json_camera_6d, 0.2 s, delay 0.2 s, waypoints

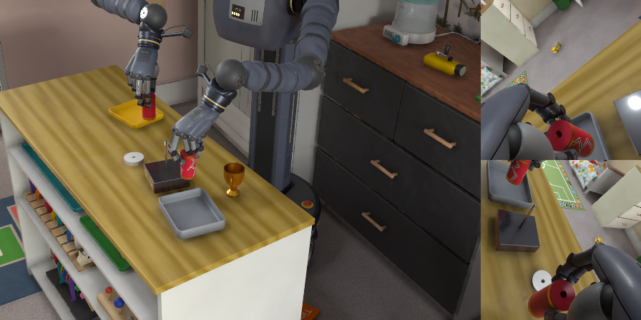R -250 -167 1759, -4 84 54, -23 52 -83, 29, tips 15 26 124, 24 69 125, 6 69 125, -10 42 57, -21 41 52. L -124 -11 1546, -4 84 54, 83 -27 49, 29, tips 15 -26 124, 24 -69 125, 6 -69 125, -10 -42 56, -22 -41 51. Camera 960, 4 -84 -53
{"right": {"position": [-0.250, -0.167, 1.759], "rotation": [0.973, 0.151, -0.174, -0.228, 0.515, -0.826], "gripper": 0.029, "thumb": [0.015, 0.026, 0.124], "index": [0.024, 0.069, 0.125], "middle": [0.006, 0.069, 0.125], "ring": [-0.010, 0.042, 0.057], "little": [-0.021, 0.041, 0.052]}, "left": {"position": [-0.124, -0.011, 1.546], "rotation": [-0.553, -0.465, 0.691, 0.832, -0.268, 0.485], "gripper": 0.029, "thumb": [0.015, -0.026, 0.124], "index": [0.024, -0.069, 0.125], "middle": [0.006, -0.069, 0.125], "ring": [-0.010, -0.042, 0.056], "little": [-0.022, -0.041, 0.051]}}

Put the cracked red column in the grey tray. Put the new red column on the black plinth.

{"right": {"position": [-0.219, -0.143, 1.667], "rotation": [0.985, 0.118, -0.123, -0.167, 0.521, -0.837], "gripper": 0.014, "thumb": [0.017, 0.046, 0.118], "index": [0.022, 0.059, 0.122], "middle": [0.006, 0.061, 0.122], "ring": [-0.010, 0.042, 0.057], "little": [-0.021, 0.040, 0.052]}, "left": {"position": [-0.107, 0.038, 1.546], "rotation": [-0.552, -0.463, 0.693, 0.833, -0.265, 0.486], "gripper": 0.014, "thumb": [0.017, -0.045, 0.119], "index": [0.023, -0.060, 0.123], "middle": [0.006, -0.060, 0.122], "ring": [-0.010, -0.043, 0.056], "little": [-0.022, -0.042, 0.050]}}
